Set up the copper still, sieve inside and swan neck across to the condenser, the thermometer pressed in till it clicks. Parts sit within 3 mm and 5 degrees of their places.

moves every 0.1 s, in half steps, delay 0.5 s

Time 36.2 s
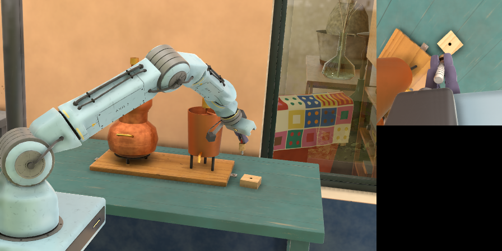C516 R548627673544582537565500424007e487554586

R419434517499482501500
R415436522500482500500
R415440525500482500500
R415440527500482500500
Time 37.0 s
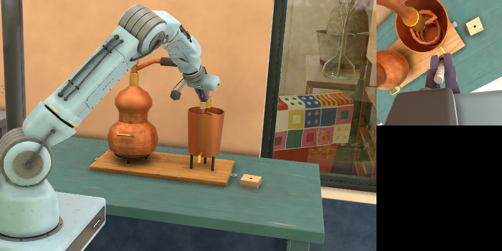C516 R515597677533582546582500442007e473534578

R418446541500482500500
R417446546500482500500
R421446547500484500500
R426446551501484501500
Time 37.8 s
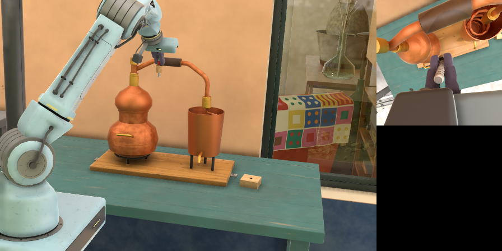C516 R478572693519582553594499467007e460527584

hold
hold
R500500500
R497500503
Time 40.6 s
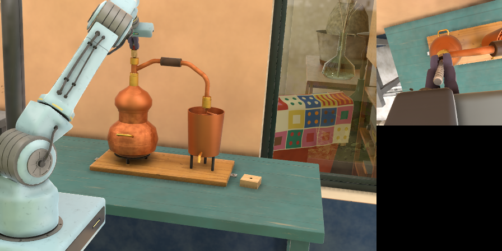C516 R457565712512583554598499480007e451535604

hold
R500490503
R500480503
R499474501
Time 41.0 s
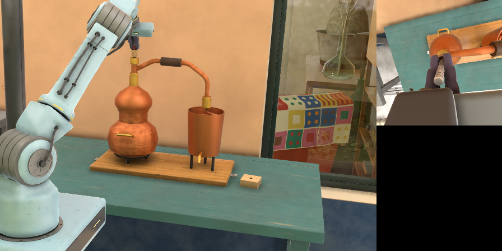C516 R457564713511584553598499480007e451536605

R494474500
hold
R494492500
hold
hold
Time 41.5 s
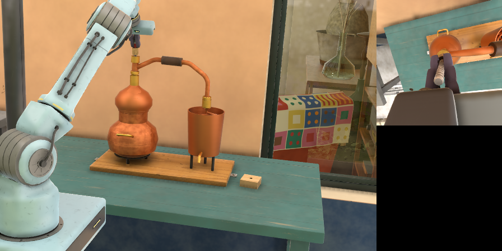C516 R458562713512584553598499480007e450536606

R501498501496496502500
R503500503490494502500
R502502504490494502500
R499500501490494502500
R500498500490494502500
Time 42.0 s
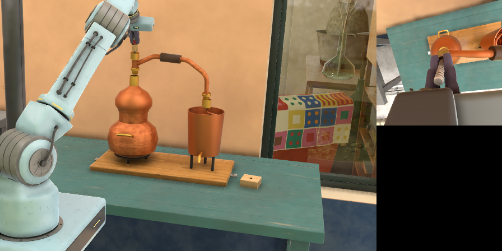C516 R457560713511584553598499480007e449536606

R499500501492496503500
R500500500492496503500
R500500500490494502500
R499500501493496502500
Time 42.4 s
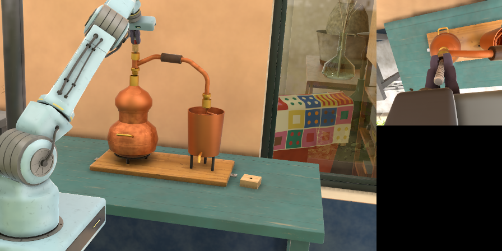C516 R458560714509587549599499483007e448538610

hold
hold
hold
R499498501503500500500
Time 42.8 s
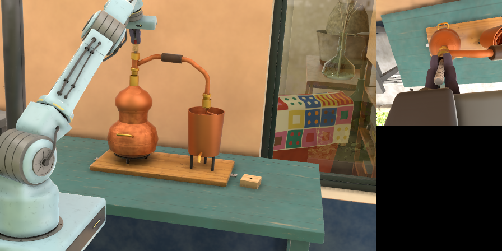C516 R458560713506590543599500487007e445543615

R499498501
R497502500
R497506500501502501500
R499506499
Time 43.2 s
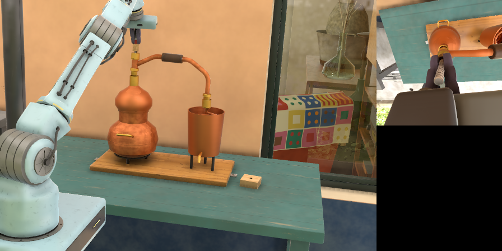C516 R458560714504591540599500489007e443546619

R498508496503500500500
R497512497
R498510496501502499500
R496510499503502500500
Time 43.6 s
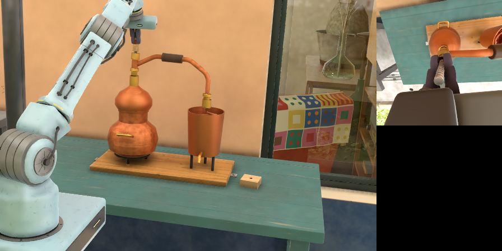C516 R458561714505591542599500489007e444544617

R497510497
R497506497
hold
hold
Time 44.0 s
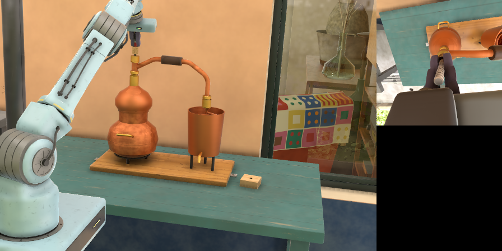C516 R458563713505590543599500488007e447542614

R500510500
R500516500
R500518500
R499520501
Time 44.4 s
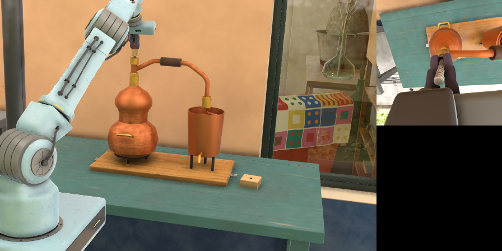C516 R457564713506589544599500487007e448540612

R499522501
R499520501
hold
hold
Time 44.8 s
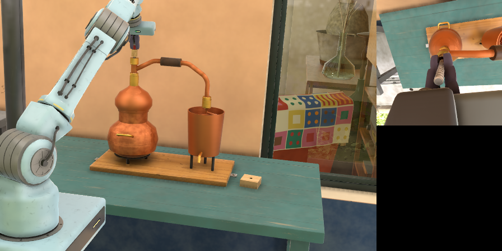C516 R457565713506589545599500487007e449540611

R499512501
R499504501
R500500500
R499496499
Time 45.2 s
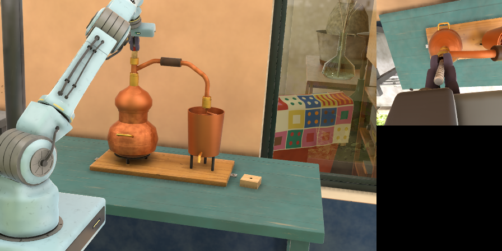C516 R457566713506589546599500487007e449540611

hold
R499496499
hold
hold
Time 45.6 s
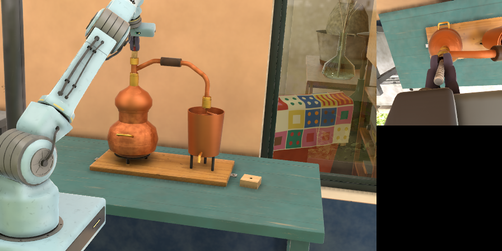C516 R457566713506589544599500487007e449541612

R499496501499500501500
R499496501497500503500
hold
R499496499500500503500
R499496499500500503500
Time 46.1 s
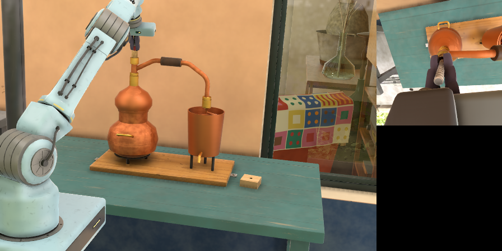C516 R457566713506590544599500487007e448541612

hold
hold
R496504499501500499500
R496508499503500497500
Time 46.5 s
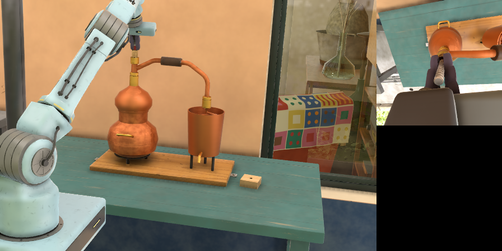C516 R457565714505590543599501487007e448542613

R499506499
hold
hold
R500504500499500501516
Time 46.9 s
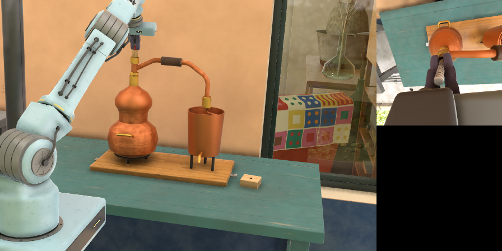C516 R457565713504590543599501487007e448542613

hold
hold
hold
hold
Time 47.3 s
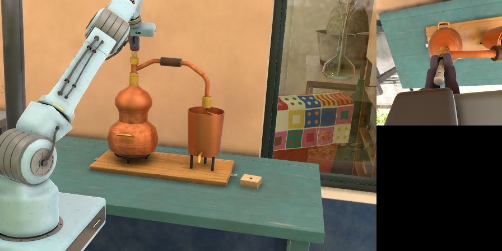C516 R457566713506589544599500487007e449540611

hold
R497500494
R489494485
R483484468500500500540
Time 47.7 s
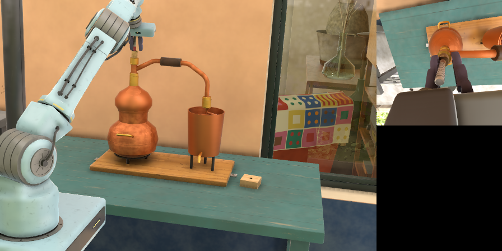C516 R457566713505590544599500487023e449540612

R480476448500500500540
R476474432500500500540e508446426
R467476423500500500539e502444418
R459478421e491444418
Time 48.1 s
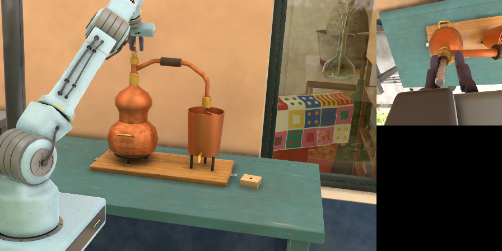C516 R456566712505590544599500487023e449539610

R459480424e484450423
R466484436
R476490453
R485494472
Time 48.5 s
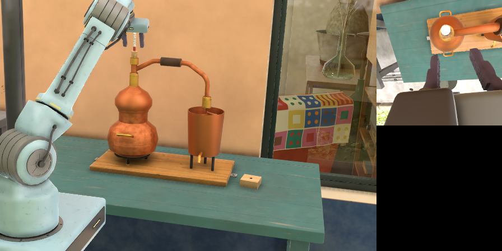C516 R450560698505590544599500487060e450527595

R494498489
R499500499
hold
hold
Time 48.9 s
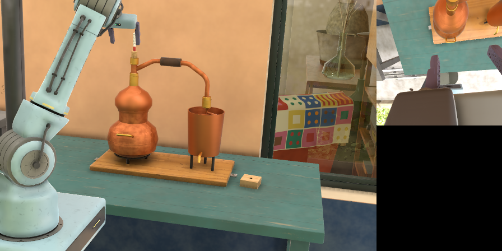C516 R443557684505589544599500487072e446518580

hold
hold
hold
hold
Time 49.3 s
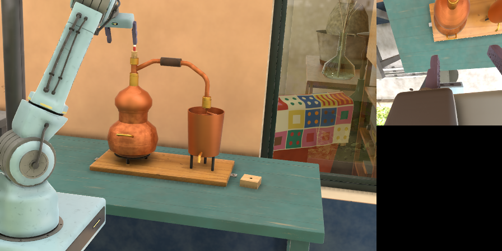C516 R442556683505590544599500487072e445518579

hold
hold
hold
hold
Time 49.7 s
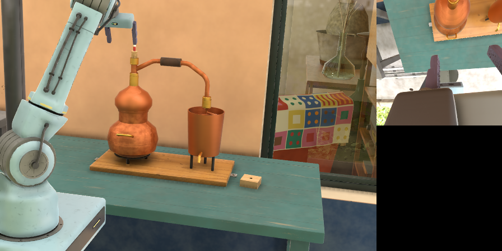C516 R442556683505590544599500487072e445518579

hold
hold
hold
hold
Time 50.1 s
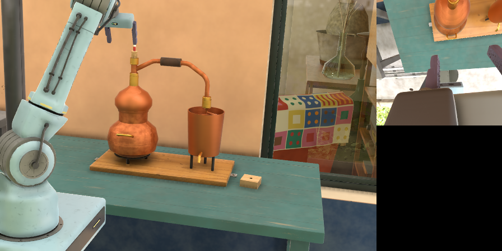C516 R442556683505590544599500487072e445518579

done
